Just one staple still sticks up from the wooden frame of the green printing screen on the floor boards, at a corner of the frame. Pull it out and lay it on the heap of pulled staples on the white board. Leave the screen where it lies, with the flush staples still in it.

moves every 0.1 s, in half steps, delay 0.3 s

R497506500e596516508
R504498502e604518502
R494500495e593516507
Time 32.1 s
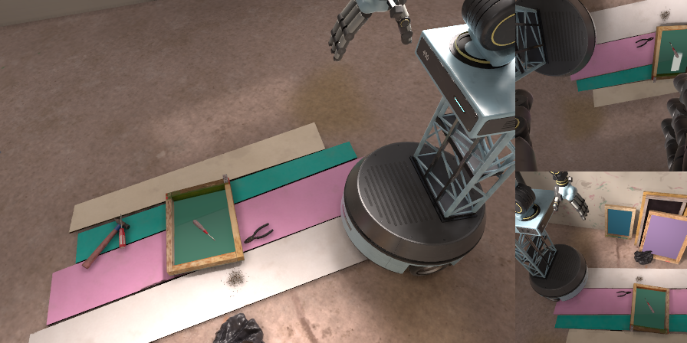C556 R559652441500600501400500492153t500408676i530590678m500590678r470590678e645520450

R485502494e587514512
R489500498
hold
R497500500
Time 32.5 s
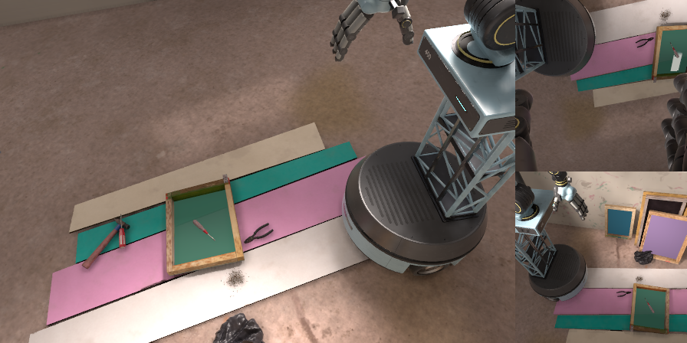C556 R560652441500600501400500491153t500408676i530590678m500590678r470590678e645520450

hold
hold
R498500501
hold
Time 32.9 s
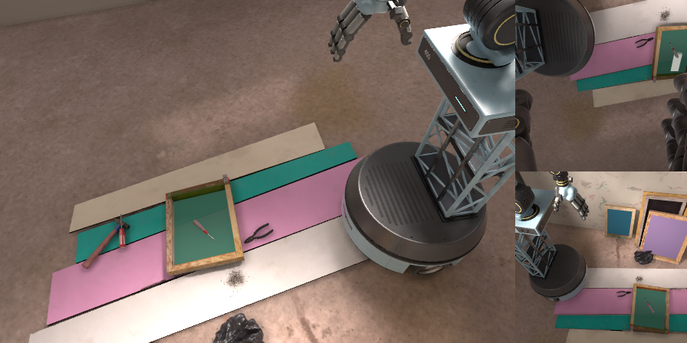C556 R559652441500600501400500491153t500408676i530590678m500590678r470590678e645520450

hold
hold
hold
hold
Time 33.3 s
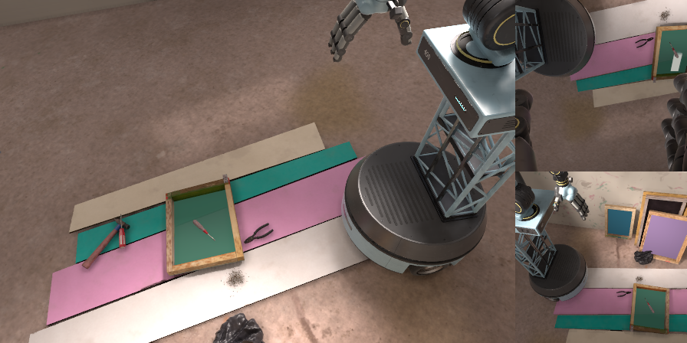C556 R559652441500600501400500491153t500408676i530590678m500590678r470590678e645520450

hold
hold
hold
hold
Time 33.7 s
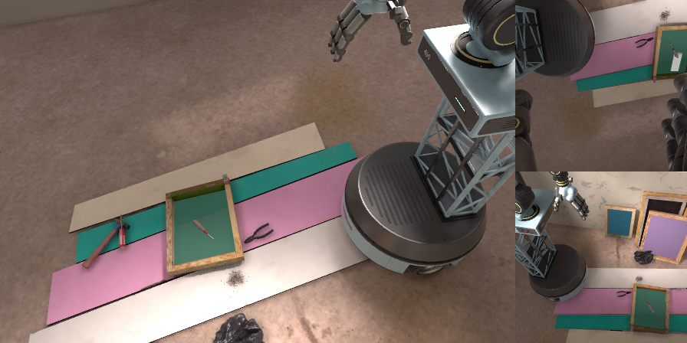C556 R559652441500600501400500491153t500408676i530590678m500590678r470590678e645520450

hold
hold
hold
hold
hold
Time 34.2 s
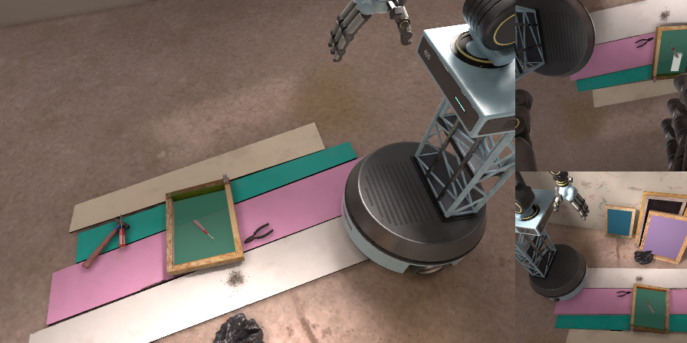C556 R559652441500600501400500491153t500408676i530590678m500590678r470590678e645520450

hold
hold
hold
hold
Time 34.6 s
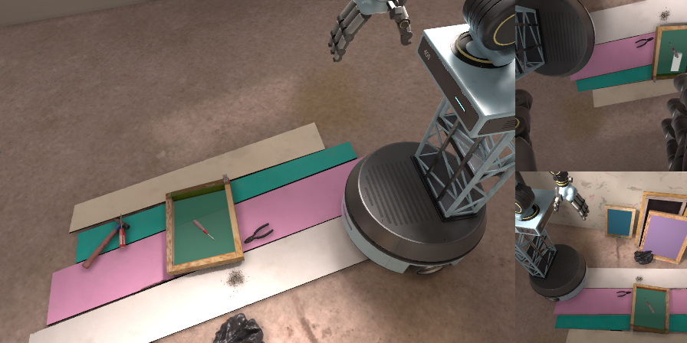C556 R559652441500600501400500491153t500408676i530590678m500590678r470590678e645520450

hold
hold
hold
hold
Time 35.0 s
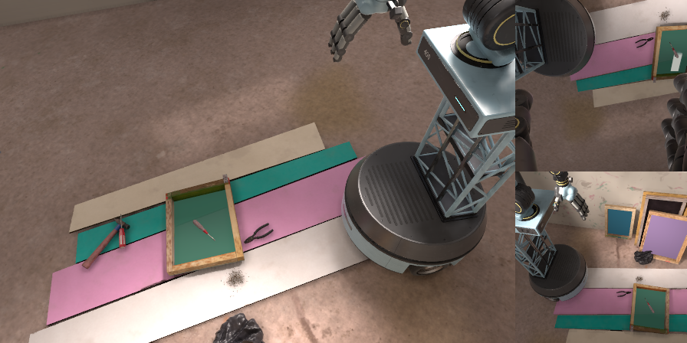C556 R559652441500600501400500491153t500408676i530590678m500590678r470590678e645520450

hold
hold
hold
hold
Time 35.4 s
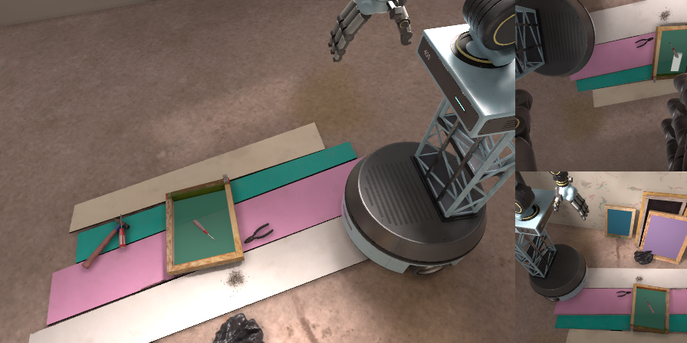C556 R559652441500600501400500491153t500408676i530590678m500590678r470590678e645520450

hold
hold
hold
hold
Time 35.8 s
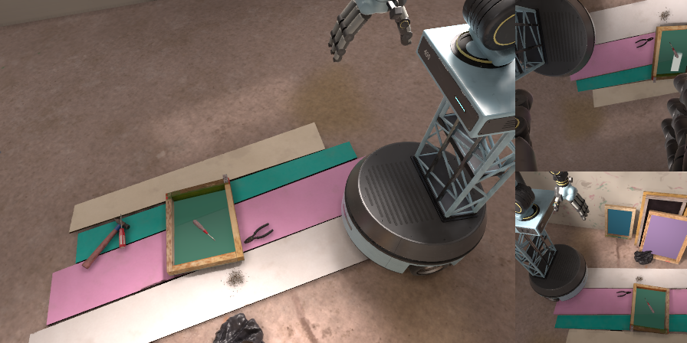C556 R559652441500600501400500491153t500408676i530590678m500590678r470590678e645520450

hold
hold
hold
hold
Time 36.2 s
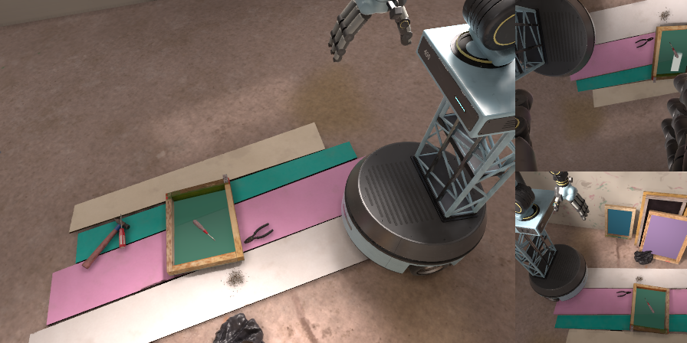C556 R559652441500600501400500491153t500408676i530590678m500590678r470590678e645520450

hold
hold
hold
hold
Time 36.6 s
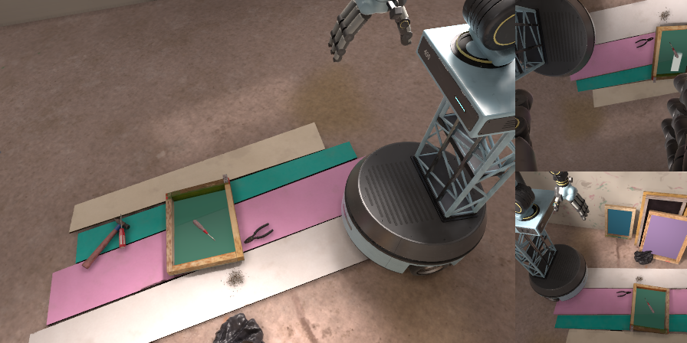C556 R559652441500600501400500491153t500408676i530590678m500590678r470590678e645520450

hold
hold
hold
hold
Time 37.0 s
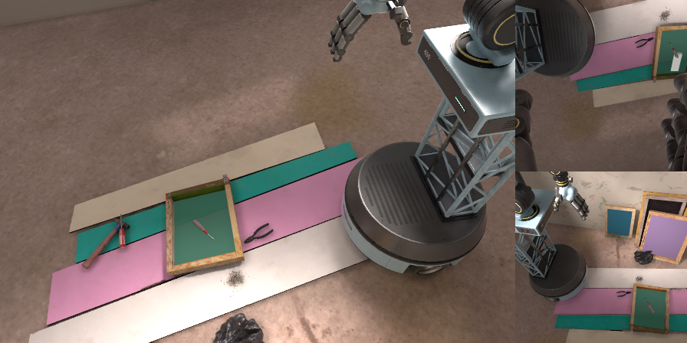C556 R559652441500600501400500491153t500408676i530590678m500590678r470590678e645520450

hold
hold
hold
hold
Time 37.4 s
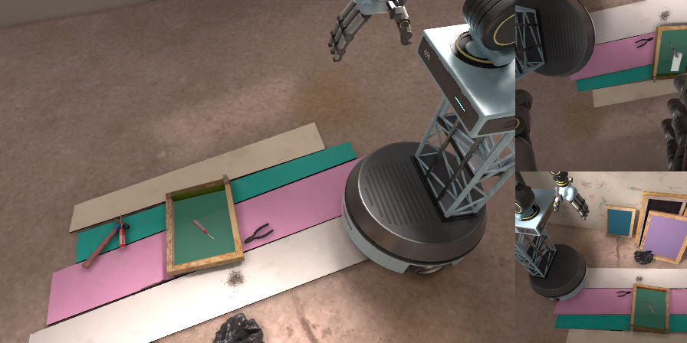C556 R559652441500600501400500491153t500408676i530590678m500590678r470590678e645520450

hold
hold
hold
hold
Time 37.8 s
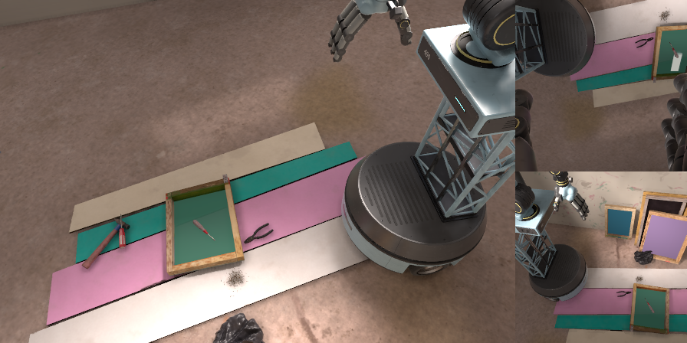C556 R559652441500600501400500491153t500408676i530590678m500590678r470590678e645520450

hold
hold
hold
hold
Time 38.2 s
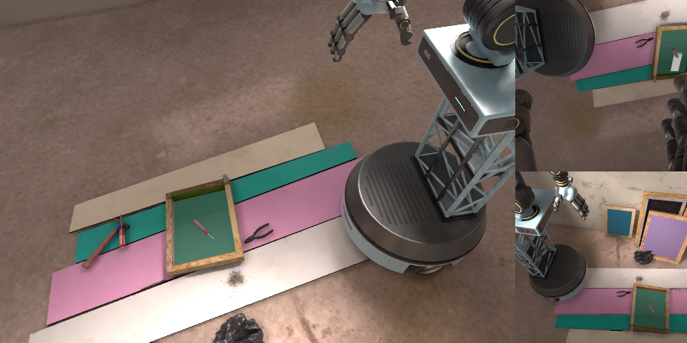C556 R559652441500600501400500491153t500408676i530590678m500590678r470590678e645520450

hold
hold
hold
hold
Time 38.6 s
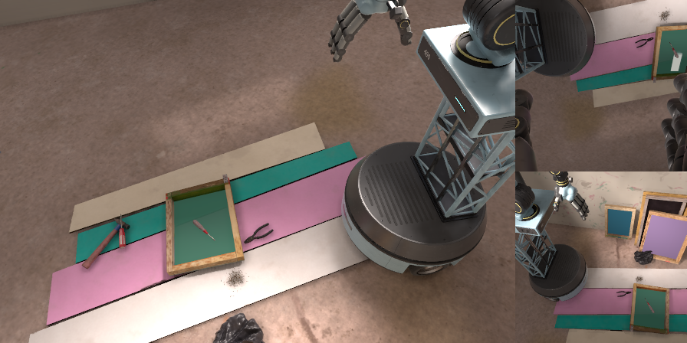C556 R559652441500600501400500491153t500408676i530590678m500590678r470590678e645520450

hold
hold
hold
hold
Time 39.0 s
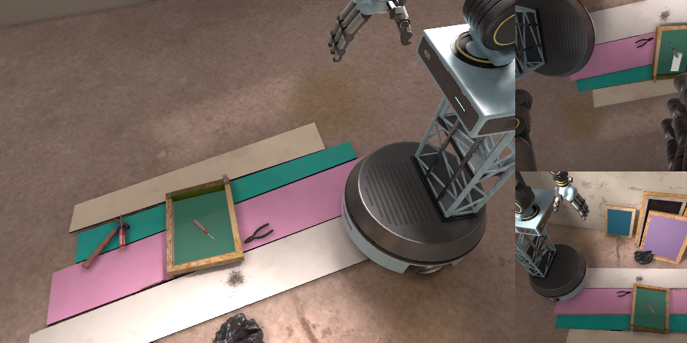C556 R559652441500600501400500491153t500408676i530590678m500590678r470590678e645520450

hold
hold
hold
hold
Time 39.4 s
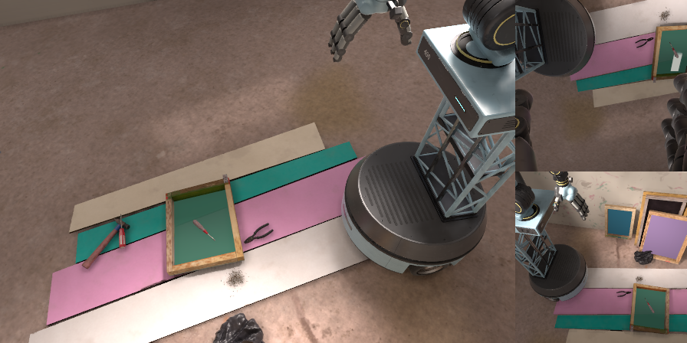C556 R559652441500600501400500491153t500408676i530590678m500590678r470590678e645520450

hold
hold
hold
hold
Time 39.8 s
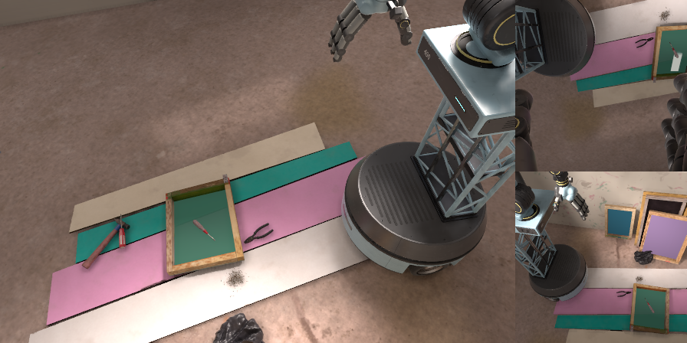C556 R559652441500600501400500491153t500408676i530590678m500590678r470590678e645520450

hold
hold
hold
hold
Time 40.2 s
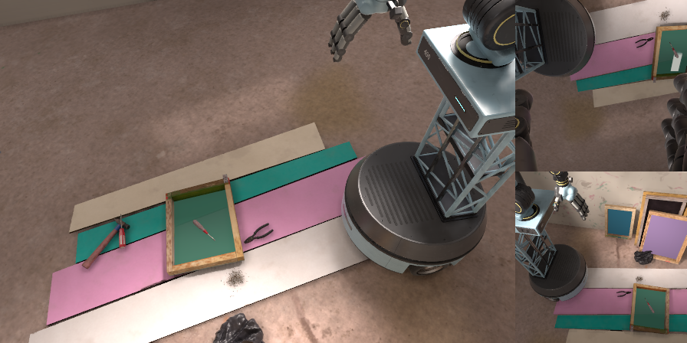C556 R559652441500600501400500491153t500408676i530590678m500590678r470590678e645520450

hold
hold
hold
hold
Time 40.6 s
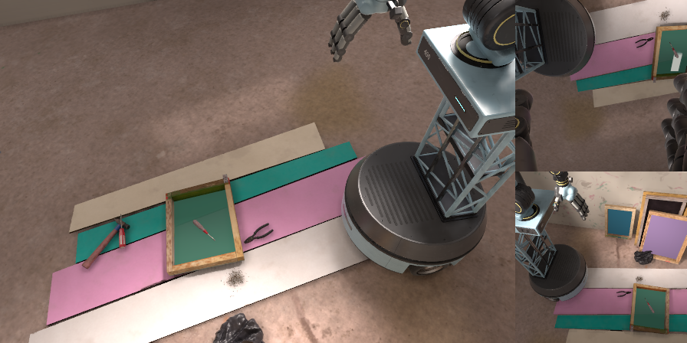C556 R559652441500600501400500491153t500408676i530590678m500590678r470590678e645520450

hold
hold
hold
hold
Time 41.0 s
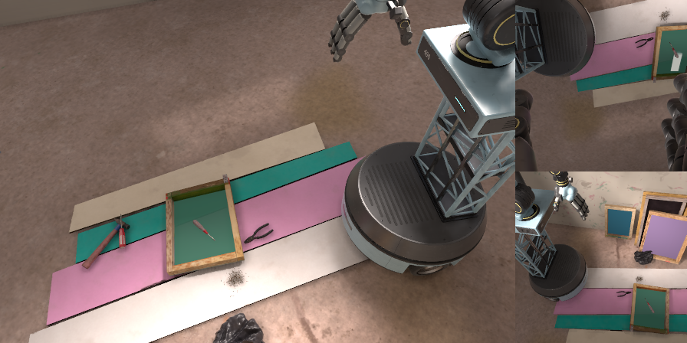C556 R559652441500600501400500491153t500408676i530590678m500590678r470590678e645520450

hold
hold
hold
hold
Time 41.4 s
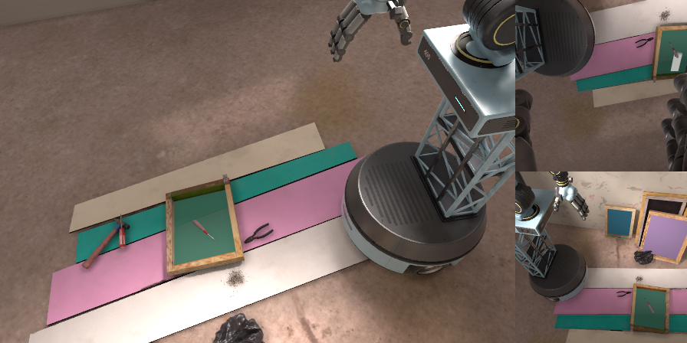C556 R559652441500600501400500491153t500408676i530590678m500590678r470590678e645520450

hold
hold
hold
hold
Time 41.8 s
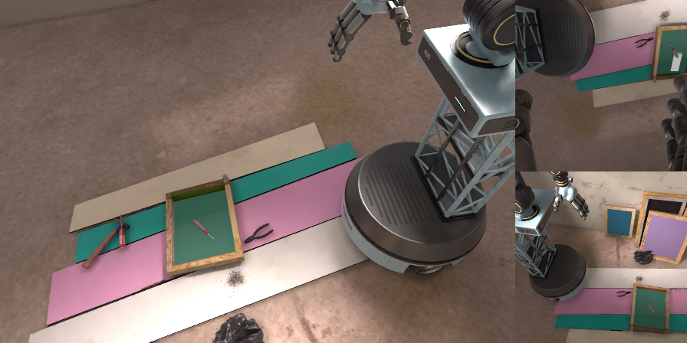C556 R559652441500600501400500491153t500408676i530590678m500590678r470590678e645520450

hold
hold
hold
hold
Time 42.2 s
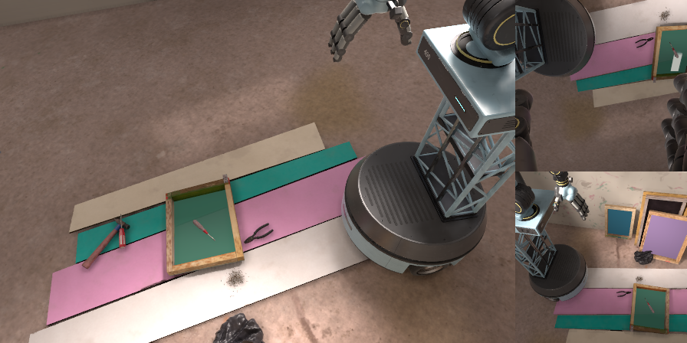C556 R559652441500600501400500491153t500408676i530590678m500590678r470590678e645520450

hold
hold
hold
hold
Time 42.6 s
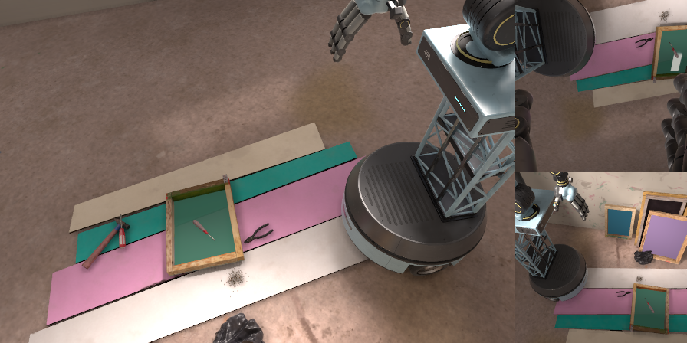C556 R559652441500600501400500491153t500408676i530590678m500590678r470590678e645520450

hold
hold
hold
hold
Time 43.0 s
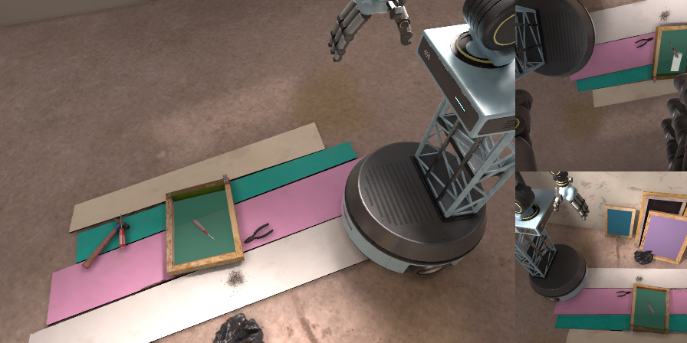C556 R559652441500600501400500491153t500408676i530590678m500590678r470590678e645520450

hold
hold
hold
hold
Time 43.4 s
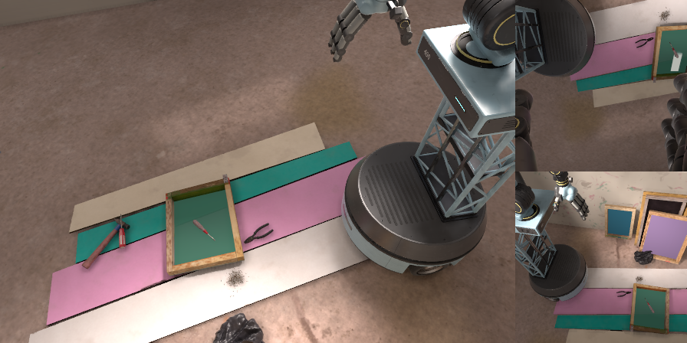C556 R559652441500600501400500491153t500408676i530590678m500590678r470590678e645520450

hold
hold
hold
hold
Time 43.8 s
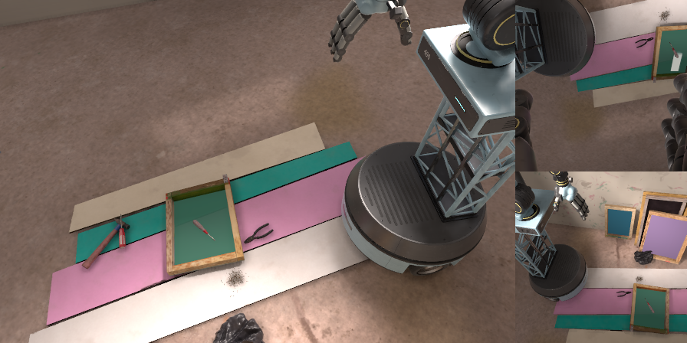C556 R559652441500600501400500491153t500408676i530590678m500590678r470590678e645520450

hold
hold
hold
hold
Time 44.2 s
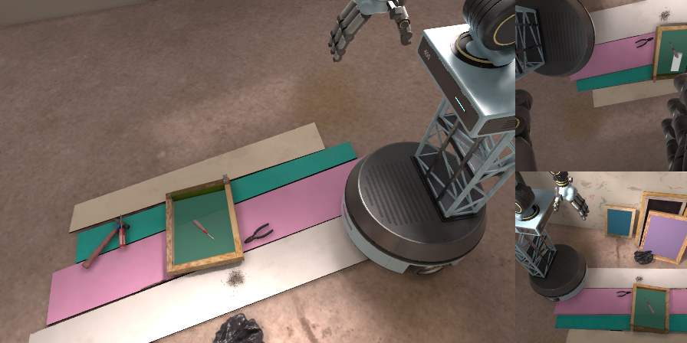C556 R559652441500600501400500491153t500408676i530590678m500590678r470590678e645520450

hold
hold
hold
hold
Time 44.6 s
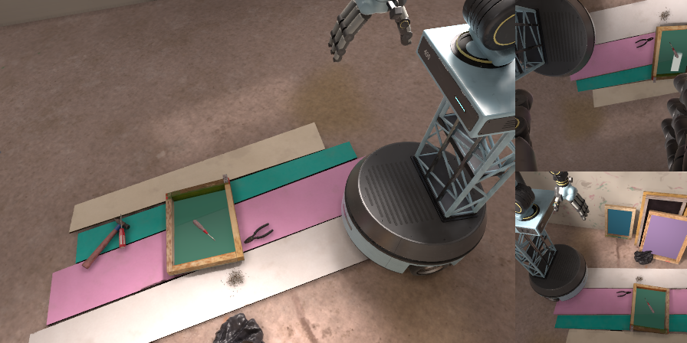C556 R559652441500600501400500491153t500408676i530590678m500590678r470590678e645520450

hold
hold
hold
hold
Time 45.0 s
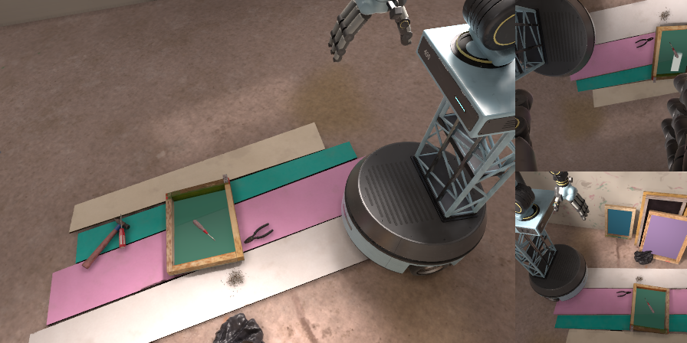C556 R559652441500600501400500491153t500408676i530590678m500590678r470590678e645520450

hold
hold
hold
hold
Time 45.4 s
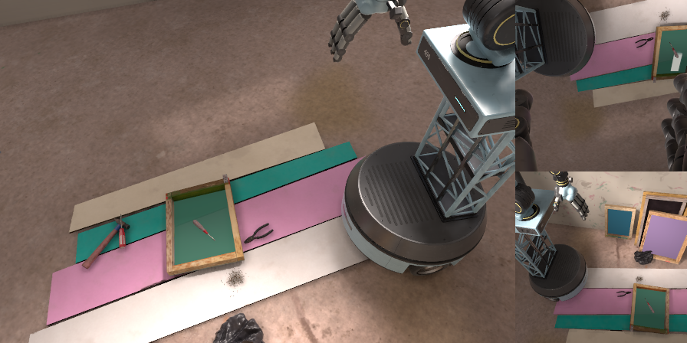C556 R559652441500600501400500491153t500408676i530590678m500590678r470590678e645520450

hold
hold
hold
hold
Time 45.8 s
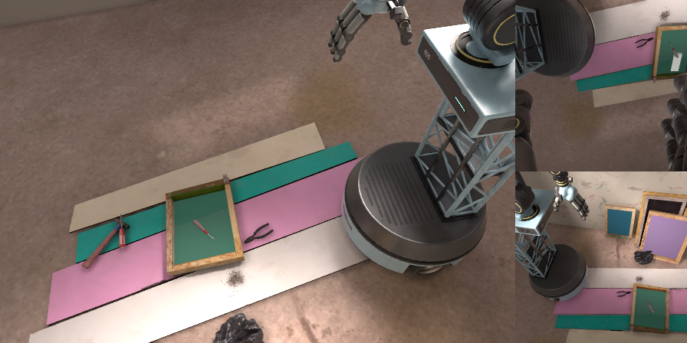C556 R559652441500600501400500491153t500408676i530590678m500590678r470590678e645520450

hold
hold
hold
hold
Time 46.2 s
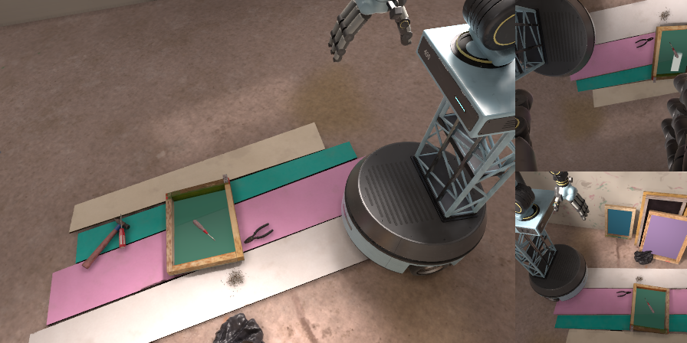C556 R559652441500600501400500491153t500408676i530590678m500590678r470590678e645520450

hold
hold
hold
hold
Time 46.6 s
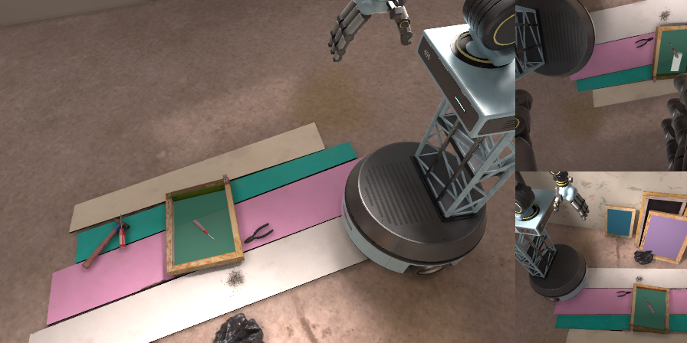C556 R559652441500600501400500491153t500408676i530590678m500590678r470590678e645520450

hold
hold
hold
hold
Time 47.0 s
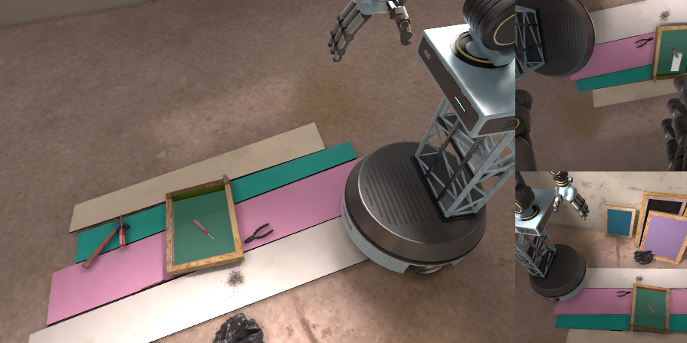C556 R559652441500600501400500491153t500408676i530590678m500590678r470590678e645520450

hold
hold
hold
hold
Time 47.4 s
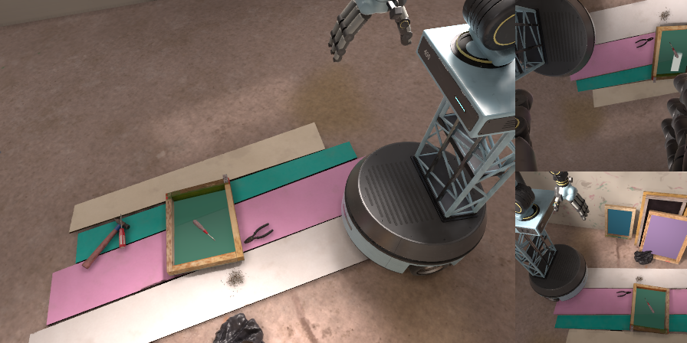C556 R559652441500600501400500491153t500408676i530590678m500590678r470590678e645520450

hold
hold
Ri500501500r500501500
Ri500507497r500507497
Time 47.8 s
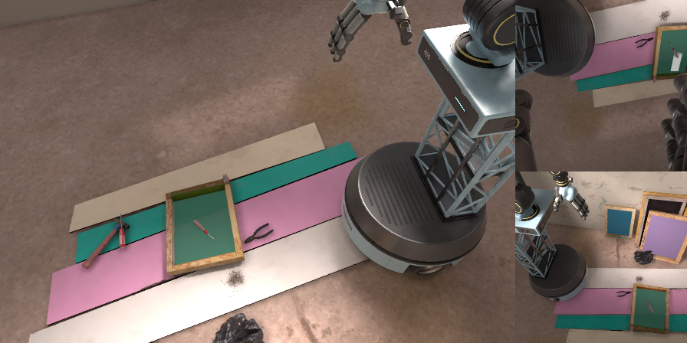C556 R559652441500600501400500491153t500408676i530590678m500590678r470590678e645520450

Ri500517491r500517491
Ri500524487r500524487
Ri500522487r500522487
Ri500518488r500518488
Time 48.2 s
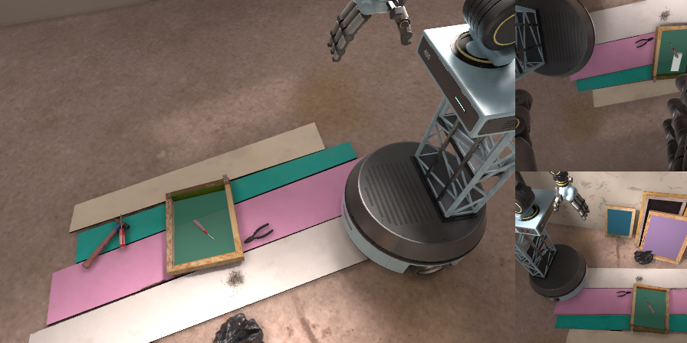C556 R559652441500600501400500491153t500408676i530596676m500590678r470596676e645520450

hold
Ri500506495r500506495
Ri500505496r500505496
hold
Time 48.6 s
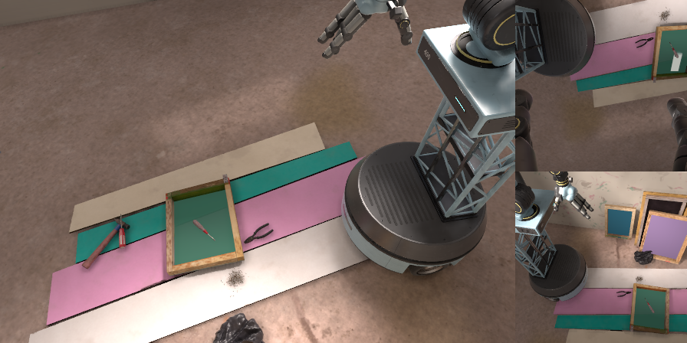C556 R559652441500600501400500491153t500407676i530620661m500590678r470620661e645520450

hold
hold
hold
hold
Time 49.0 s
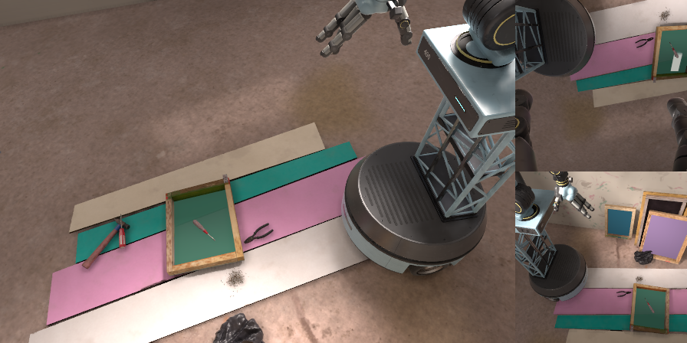C556 R559652441500600501400500491153t500407676i530623659m500590678r470623659e645520450

R483518498500498500500t500503500m500497500
R465540494500494500500t500507500m500493500
R445560486500492500500t500510500m500490500
R432570483501490502500t500511500m500490500
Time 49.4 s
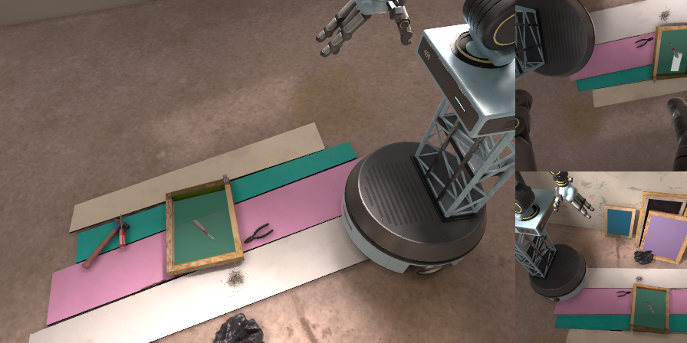C556 R559653441500600501400500490153t500408676i530623659m500590678r470623659e643520450

R431574485500488503500t500510499m500490499
R431576485500488503500t500508499m500490499
R430576483498488504500t500507500m500489500
R428578481498488504500t500506500m500489500
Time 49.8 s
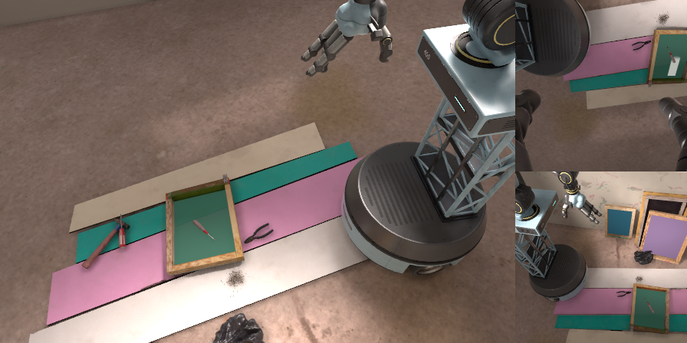C556 R547667438500600501401500483133t500420676i530623659m500577678r470623659e619520447

R426578481500488503500t500507500m500489500
R424580482500488503500t500507500m500489500
R424580482498488504500t500508500m500489500
R427580483498486504500t500508499m500488500
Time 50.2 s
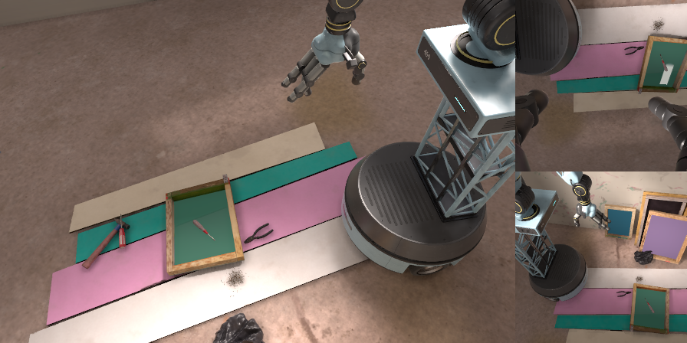C556 R533683434500600500403500475113t500428676i530623659m500564678r470623659e593525444

R427580483498486504500t500509500m500488498
R426582481500488503500t500509500m500488493
R426582481501488504500t500509500m500488488
R426580481499488506500t500509500m500489485
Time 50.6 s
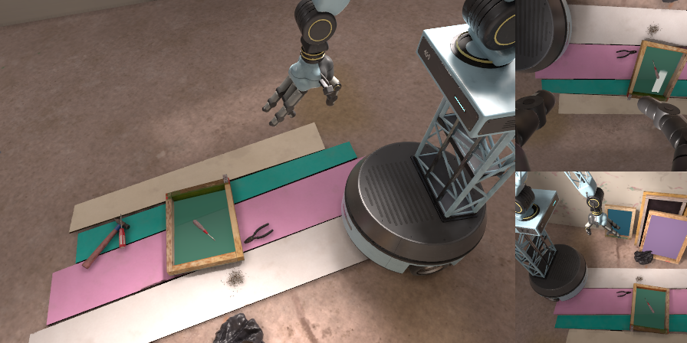C556 R518700430499600499406499466090t500436676i530623659m500550678r470623659e569536441

R427580483498488504500t500509500m500490489
R425580484500488503500t500509497m500490493
R424582482500488503500t500511492m500490497
R426582481498488504500t500511487m500494499
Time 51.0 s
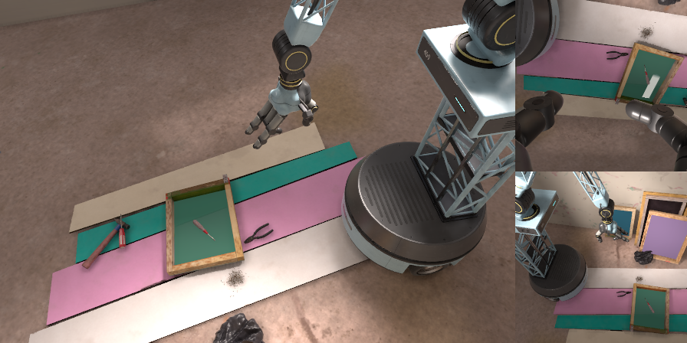C556 R504717427498600499409497458066t500446676i530623659m500535662r470623659e549550439

R427582483498488504500t500511484m500495500
R427582483500486503500t500510488m500495500
R426582481500486503500t500509493
R426582481498488504500t500508498
